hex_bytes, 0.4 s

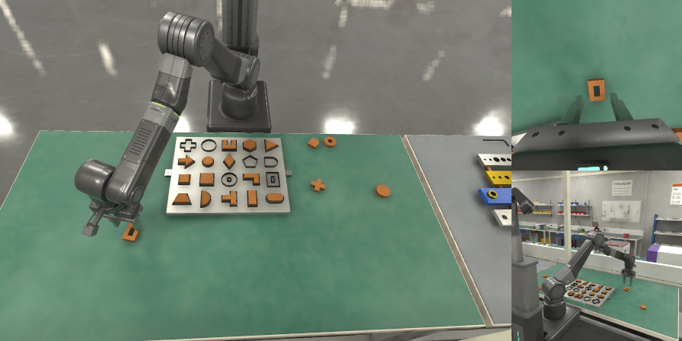R -303 793 376, 0 100 1, -98 0 18, 51. Base. Camera 853, 6 80 59, 100 -7 0

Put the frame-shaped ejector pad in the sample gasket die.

7FD7ED80180080080089A800800800
